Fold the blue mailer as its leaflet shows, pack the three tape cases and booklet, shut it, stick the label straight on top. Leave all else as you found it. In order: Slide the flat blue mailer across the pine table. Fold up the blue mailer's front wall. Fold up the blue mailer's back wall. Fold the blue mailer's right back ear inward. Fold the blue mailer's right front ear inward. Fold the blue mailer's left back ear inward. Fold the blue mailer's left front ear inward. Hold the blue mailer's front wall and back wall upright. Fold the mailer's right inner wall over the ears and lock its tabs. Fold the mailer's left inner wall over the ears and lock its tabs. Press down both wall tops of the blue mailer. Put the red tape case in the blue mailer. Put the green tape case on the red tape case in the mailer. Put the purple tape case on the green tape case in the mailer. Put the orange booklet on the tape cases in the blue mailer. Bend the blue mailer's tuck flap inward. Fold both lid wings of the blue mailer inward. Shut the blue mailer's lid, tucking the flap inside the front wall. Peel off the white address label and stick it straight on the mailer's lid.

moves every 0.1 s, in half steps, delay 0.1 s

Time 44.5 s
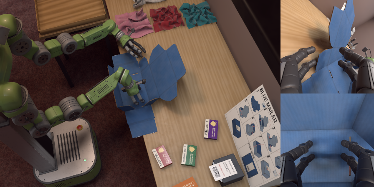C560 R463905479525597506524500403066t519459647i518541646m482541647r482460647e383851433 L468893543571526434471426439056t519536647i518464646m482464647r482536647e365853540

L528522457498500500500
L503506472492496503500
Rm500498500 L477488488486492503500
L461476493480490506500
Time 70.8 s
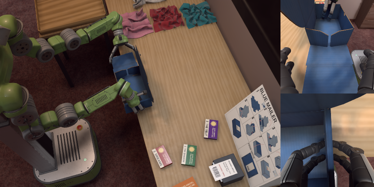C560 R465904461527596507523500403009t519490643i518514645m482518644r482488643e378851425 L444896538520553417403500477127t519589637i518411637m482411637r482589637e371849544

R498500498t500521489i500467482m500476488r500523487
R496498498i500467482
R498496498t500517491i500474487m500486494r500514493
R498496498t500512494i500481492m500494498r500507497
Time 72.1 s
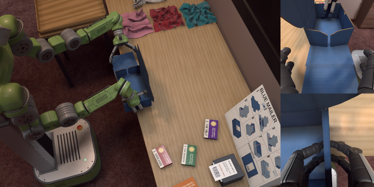C560 R465904461526596506523500403003t519492643i518511644m482513642r482492641e379850425 L444896538520553417403500477127t519588638i518411637m482412637r482589637e371849543

R498512498t500505498i500491497m500504501r500498501 Lt500487508i500512508m500510507r500488508
R498514498t500503499i500494498m500506502r500496502 Lt500488506i500512507m500511507r500488507
R498514498i500494498r500496501 Lt500490504i500513505m500512506r500487505
R498516498i500493498m500502501 Lt500494502i500512503m500511504r500487503
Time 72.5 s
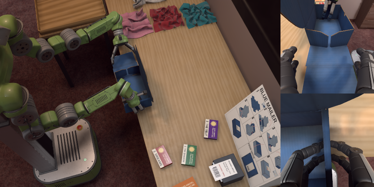C560 R465905461526596507523500403004t519491644i518512644m482517643r482490642e378851425 L444896538520553417403500477127t519575645i518423645m482421644r482577645e371849543

R498518498t500508498i500488497m500496499r500504499 Lt500496501i500510501m500510502r500490501
R498514498 Lt500497500i500512500m500511501r500489500
Rt500507499i500489497m500497499r500503500 Lt500495500i500512500m500512500r500489500
Lt500493500i500512500m500512500r500488500
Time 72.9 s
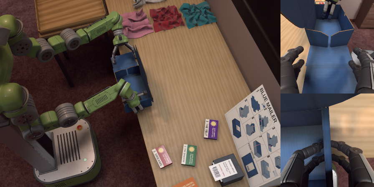C560 R465906461527596507523500403004t519492644i518512645m482515643r482492642e378851425 L444896538520553417403500477115t519569647i518438647m482435647r482562647e371849544

Lt500490500i500512500m500511500r500488500
Rt500506498i500490497 Lt500491500i500512500m500512500r500488500
Rm501500500 Lt500491500i500512500m500512500r500488500
Rt500505498r500499500 Lt500492500i500505500m500512500r500495500
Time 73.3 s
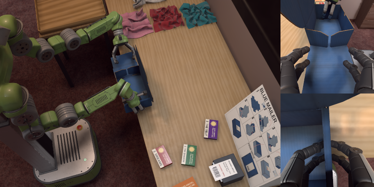C560 R465906461527596507524500403004t519492645i518512645m482515643r482491642e378851425 L444896538520553417403500477090t519557647i518452647m482449647r482548647e371849544

Ri500491497 L502500498t500491500i500505500m500505500r500495500
Lt500491500m500504500
Lt500490500
Lt500499500i500506500m500507500r500494500
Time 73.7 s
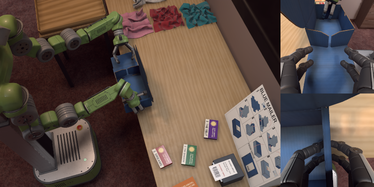C560 R465906461527596507524500403004t519492645i518512645m482515643r482491642e378851425 L444896538520553417403500477071t519545647i518458647m482458647r482542647e372848544

Lt500501500i500501500m500501500r500499500
Lt500498500
R498510496t500503499i500495499 Lt500495499i500504499m500504499r500496499
R498506496t500500501i500499500 Lt500496500i500498500m500499500r500501500
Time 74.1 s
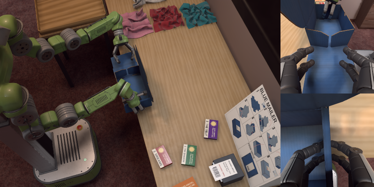C560 R465906461527596507524500403004t519491645i518512645m482515643r482491642e378851425 L444896538520553417403500477066t519542647i518461646m482460646r482539647e372848544

R498502498t500499500i500501500m500501500r500499500 Li500498500
R498498498t500499500i500502500m500502500r500498500
R498496498t500498499i500502500m500503500r500497500
R498496496t500498499i500502500m500504500r500497500
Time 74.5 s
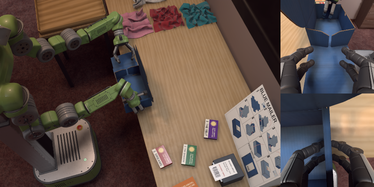C560 R465906461526596506523500403010t519488646i518515645m482517643r482489642e379851425 L445896538520553417403500477066t519541647i518459646m482460647r482540647e372849544

Rt500497499i500503499r500497500
hold
Rm500499500
Rm500498500r500499500
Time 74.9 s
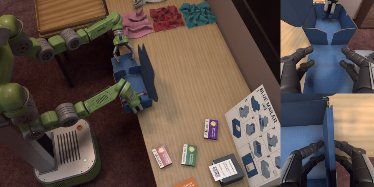C560 R465905461526596506523500403017t519485645i518518645m482520643r482486642e379851425 L444896538520553417403500477066t519541647i518459646m482460647r482540647e371849544

hold
Ri500499500m500498500
Rm500498500 L500512498499500506500
Rr500501500 L502530498495500514500
Rt500501500m500497499 L502534498497500514500
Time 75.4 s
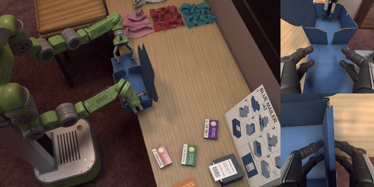C560 R465905461526596506524500403018t519485645i518518645m482519644r482485642e379851425 L445898538518553417403496477066t519541647i518459646m482460647r482540647e374847545

L500528500
R496498498501500494500t500502500 L496518498
R496498498503500486500
R496498498504500480500m500497499 Lm500496501
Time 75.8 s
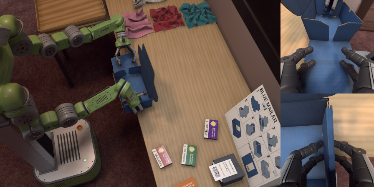C560 R465905461527596507524500403017t519485645i518518645m482519644r482485643e378851424 L446902538516552416403493477066t519541647i518459646m482462646r482540647e376846546

R496498498506500477500i500499500
R496498498506500477500t500502499r500502499
R496498498506502477500 Lm500496501
R496498498505500484500 Lm500495501
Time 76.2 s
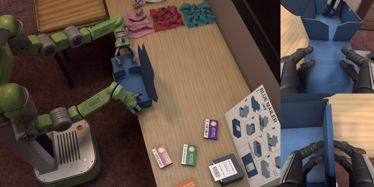C560 R464904461542590510524500403016t519486645i518518645m482518643r482485643e369856421 L445902538516553416403494477066t519541647i518459646m482461646r482540647e376847546

R498500500r500502500
R500500500500500498500t500502500 Lm500494501
hold
Rt500498501i500503502m500504503r500494504 L494510499t500499499i500501500m500498501r500499500
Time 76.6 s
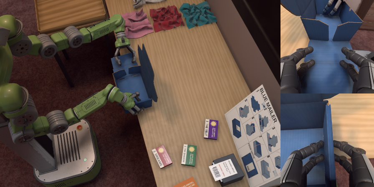C560 R464904461549586512524500403015t519487645i518517645m482518643r482485643e365858419 L445902538516553417403494477066t519541647i518459646m482461646r482540647e376847546

Rt500496501i500499502m500506503r500492504 L492486499t500495499i500505500m500504500r500495500
L490454497t500495500m500505500
Ri500496500 L494424497t500495500i500505500m500505500r500495500
Rt499500500i500498499m500499500r500498501 L491414495t500495500i500505500m500505500r500495500
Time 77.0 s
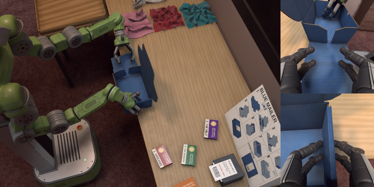C560 R464904461549587512524500403019t519483646i518518647m482523646r482482645e365858419 L444896538516553417403492477058t519536647i518463646m482464646r482537647e374846545

Rt500511496i500482493m500483495r500514496 L495422484500502498500t500495500i500505500m500505500r500495500
Rt500521490i500469484m500469486r500528487 L502434474503504494500t500495500i500505500m500505500r500495500
R498500498t500526487i500462477m500464481r500536481 L510450455514510481500t500495500i500505500m500505500r500495500
R500496500t500520489i500471482m500476487r500525486 L518466436527520463500t500495500i500505500m500505500r500495500
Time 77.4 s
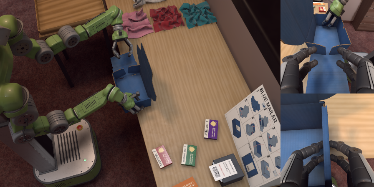C560 R464904461549587512523500403003t518490644i518509644m482511642r482491642e365858419 L445881534517555418403497478047t519531646i518468646m482469647r482531647e372840542

Rt500514494i500480490m500486494r500515494 L523480422536526453500t500495500i500505500m500505500r500495500
R498496498t500512494i500481491m500487495r500513495 L526488413540528452500t500495500i500505500m500505500r500495500
R498496498m500487494r500513494 L528492409540530456500t500495500i500505500m500505500r500495500
Ri500481490 L530492413541532460500t500495500i500505500m500505500r500495500
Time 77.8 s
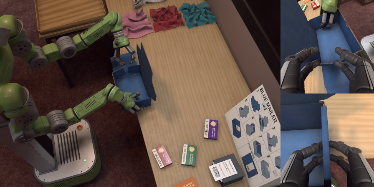C560 R464904461549587512524500403003t518490644i518509644m482511643r482491643e365858419 L450878517523570432405533501035t519524646i518474646m482475647r482526647e367848529

L531498417531526469500t500495500i500505500m500505500r500495500
L529502421520516480500t500495500i500505500m500505500r500495500
L528506429509508491500t500495500i500505500m500505500r500495500
L528508435t500495500i500505500m500505500r500495500
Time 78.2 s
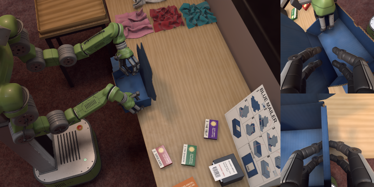C560 R464904461549587512523500403003t518490644i518509644m482511643r482491643e365858419 L457878500527578443416548525023t519518646i518480646m482481647r482520647e368852518

L528512437500500498500t500495500i500505500m500505500r500495500
L528512435t500495500i500505500m500505500r500495500
L528512435t500495500i500505500m500505500r500495500
R498496498 L528512437t500495500i500505500m500505500r500494500
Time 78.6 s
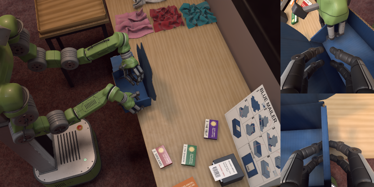C560 R464904461549587512523500403003t518490644i518509644m482511643r482491643e365858419 L465881484527578443416548526009t519511646i518486647m482487647r482513647e373852511

L520508456t500495500i500505500m500505500r500494500
L507502483t500495500i500505500m500505500r500494500
Lt500496500i500505500m500505500r500494500
Li500505500m500505500
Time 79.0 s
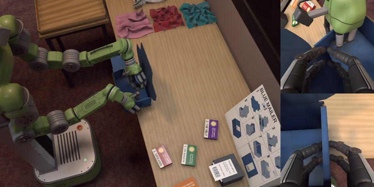C560 R464904461549587512524500403003t518490644i518509644m482511643r482491643e365858419 L468883478527578443416548526000t519506647i518491647m482492647r482508647e375852509

Lt500496498i500506497m500506497r500493497
Lt500488494i500517491m500518491r500482490
Lt500495498i500507497m500507497r500492497
L496498500i500505498m500506498r500494498
Rt500513493 Lt500497499m500505498r500495498
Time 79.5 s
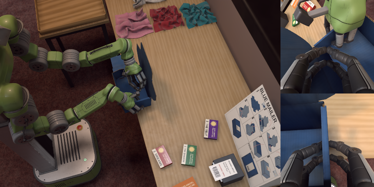C560 R464904461549587512524500403003t518490644i518509644m482511643r482491643e365858419 L468882479528578443416548526000t519505647i518493646m482494647r482506647e375852509

Li500505498
L498500500
hold
R498500500t500510495i500485493m500490496r500510496 L501498494498500498500t500497498r500495497
Rt500507496i500489495m500494497r500505498 L510498477491498495500i500505498m500505497
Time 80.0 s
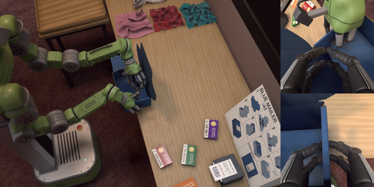C560 R464904461549587512524500403003t518490644i518509644m482511643r482491643e365858419 L467883479528578443416548526000t519505647i518492647m482494647r482506647e375852509

R498502500t500505498i500492497m500497499r500502500 L517498460485498491500
Rt500504498i500495498m500499500r500501500 L518498454485498491500i500504498
R498502500i500496498m500501500r500499500 L518498458487498491500m500504498r500495498
Rt500504498i500497498m500501500r500499500 L513500463
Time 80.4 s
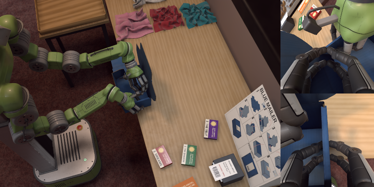C560 R464904461549587512523500403005t518489644i518510644m482512643r482490643e365858419 L471882471532571437418554520000t519505646i518493647m482494646r482506646e375853508

R498500500t500503499i500497499m500501500r500498501 L507500467
Ri500497499r500498501 L505500469
Rt500505499i500495499m500498500r500500501 L506498473r500496498
L503498486t500498499
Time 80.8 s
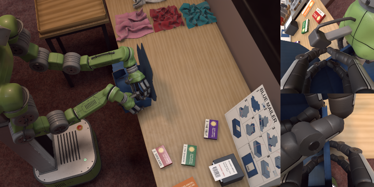C560 R464904461549587512524500403006t518488645i518511645m482513644r482489643e365858419 L474883463533568435420557518000t519505646i518492646m482493646r482506646e377853504

Rr500500501
Rm500497499 Lm500504498
L498498500
Ri500494498
Rt500506498i500493498m500496499r500501501 L500500498
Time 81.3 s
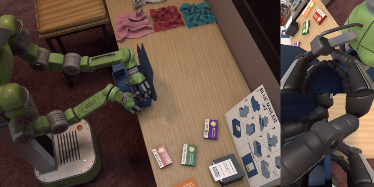C560 R464904461549587512524500403006t518489645i518511645m482513644r482489644e365858419 L474882462534568435420557518000t519505646i518492646m482493646r482506646e377853504

Rt500507497i500492497m500494498r500502500 L500504496
Ri500491497r500503500 L498512496
Rm500494498 L498520498m500504498
L498526500m500504498r500498499
